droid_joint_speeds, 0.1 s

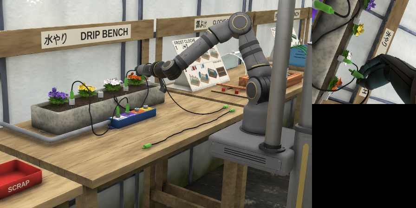R joints 28 28 57 118 45 -61 -115, 583 63 192, 60 -72 -35, 80 56 23, 7, tips 12 29 104, 20 49 105, 5 48 105. Torso joints 498. Base. Camera -608 1555 580, 58 -77 -26, -80 -61 3

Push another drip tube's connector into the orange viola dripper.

[0.39, 0.21, -0.44, -0.18, -1.29, 0.28, 0.24, 1.00, 0.000, 0.000, 0.000, 0.000, 0.000, 0.000, 0.000, 0.000, 0.000, 0.006, 0.000, 0.000, 0.00]
